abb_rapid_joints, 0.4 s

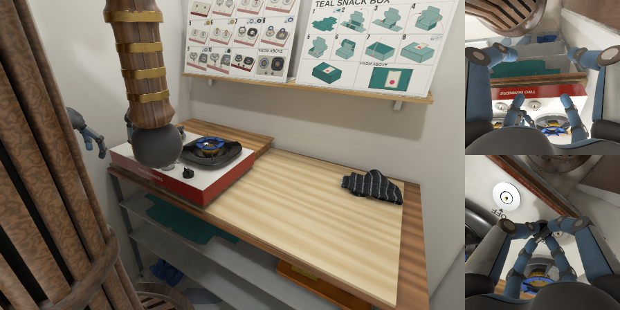R joints -32 -8 1 117 0 -110 -24, 411 -44 960, 0 -1 -100, 57 82 -1, 22, tips 0 -20 179, 27 0 179, 0 22 180, -27 0 178. L joints -2 -39 -13 140 -5 -94 -66, 268 139 983, 12 -7 -99, -22 97 -10, 120, tips 0 70 179, 69 0 179, 0 -69 179, -69 0 179. Torso joints 616. Base. Camera -374 -473 1362, 88 11 -47, 12 -99 -1
T_ROB_R: MoveAbsJ [-31.8,-7.6,0.7,116.9,-0.2,-109.5,-24.0], vmax, fine, tool0;
T_ROB_R: g_MoveTo 22.4;
T_ROB_R: Set_thumb [0.0,-20.4,178.8];
T_ROB_R: Set_index [26.7,-0.2,178.5];
T_ROB_R: Set_middle [-0.1,21.6,180.1];
T_ROB_R: Set_ring [-27.0,0.3,178.3];
T_ROB_L: MoveAbsJ [-2.1,-39.2,-12.9,139.9,-5.5,-93.8,-66.0], vmax, fine, tool0;
T_ROB_L: g_MoveTo 119.6;
T_ROB_L: Set_thumb [0.0,70.1,178.9];
T_ROB_L: Set_index [69.0,-0.4,178.8];
T_ROB_L: Set_middle [0.2,-69.1,179.1];
T_ROB_L: Set_ring [-69.3,-0.1,179.1];
Set_torso [616.3];
Set_base [0.0,0.0,0.0];

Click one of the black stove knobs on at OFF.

T_ROB_R: MoveAbsJ [-33.3,-3.1,-0.6,111.9,0.1,-108.5,-28.4], vmax, fine, tool0;
T_ROB_R: g_MoveTo 7.9;
T_ROB_R: Set_thumb [0.0,-5.8,170.8];
T_ROB_R: Set_index [5.5,-0.1,166.8];
T_ROB_R: Set_middle [-0.2,-4.0,164.8];
T_ROB_R: Set_ring [-6.0,0.3,166.7];
T_ROB_L: g_MoveTo 119.8;
T_ROB_L: Set_thumb [0.0,70.0,178.9];
T_ROB_L: Set_index [69.4,-0.4,178.8];
T_ROB_L: Set_middle [0.2,-69.5,179.2];
T_ROB_L: Set_ring [-69.7,-0.1,179.1];
